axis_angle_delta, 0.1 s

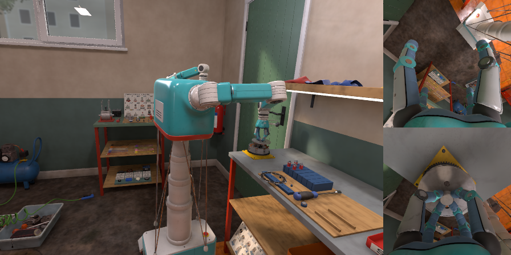R 500 -110 111, 0 0 -100, -99 15 0, 18, tips 0 -18 123, 18 0 123, 0 13 122, -14 0 122. L 299 363 330, 0 0 -100, 0 -100 0, 126, tips 0 73 123, 73 0 123, 0 -73 123, -73 0 123. Base. Camera -366 -1096 482, 36 90 -24, 93 -36 3

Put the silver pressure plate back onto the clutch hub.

right position: 0.0 1.0 -0.4; rotation: 0.48 -0.72 -0.50 0.2; gripper: 0.4; thumb: 0.1 2.5 -1.6; index: -3.3 -0.1 -2.4; middle: 0.3 -2.6 -1.8; ring: 2.7 -0.1 -1.9
left position: 0.0 0.0 0.0
base: 0.0 0.0 0.0
